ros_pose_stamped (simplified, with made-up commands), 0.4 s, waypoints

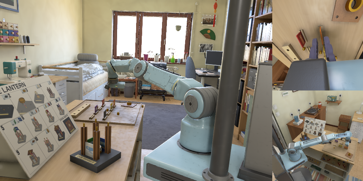R 750 -307 91, 9 -16 -98, -88 -47 0, 16. Base. Camera -179 821 413, 54 -82 -19, -83 -56 4
pose: {position: {x: 0.7499, y: -0.3070, z: 0.0913}, orientation: {x: 0.854, y: -0.511, z: 0.080, w: 0.047}}
gripper: {position: 0.0160}
base: {forward: 0.0000, left: 0.0000, turn_left: 0.000}

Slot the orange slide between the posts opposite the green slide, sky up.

pose: {position: {x: 0.7433, y: -0.3117, z: 0.0635}, orientation: {x: 0.852, y: -0.515, z: 0.083, w: 0.051}}
base: {forward: 0.0000, left: 0.0002, turn_left: 0.000}
